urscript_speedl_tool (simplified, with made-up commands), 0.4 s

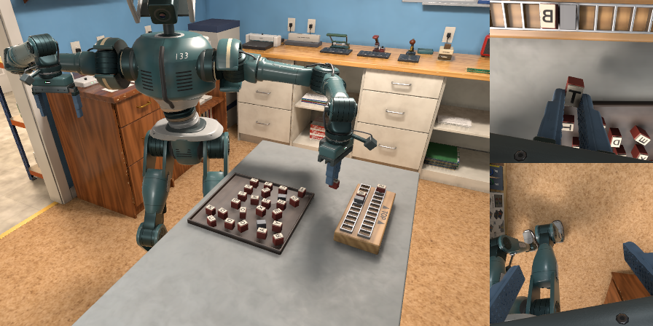R -592 412 1051, 0 100 0, -100 0 9, 110. L 241 531 831, 0 100 2, -65 1 -76, 16. Base. Camera 1488, 0 50 87, 100 1 0

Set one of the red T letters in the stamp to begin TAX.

right: speedl(in_tool([0.000, 0.000, 0.000, 0.00, 0.00, 0.00]), a=5)
right: rq_move(0)
left: speedl(in_tool([0.212, -0.101, 0.002, -0.01, -0.01, -0.41]), a=5)
left: rq_move(234)
set_base([0.000, 0.000, 0.000])
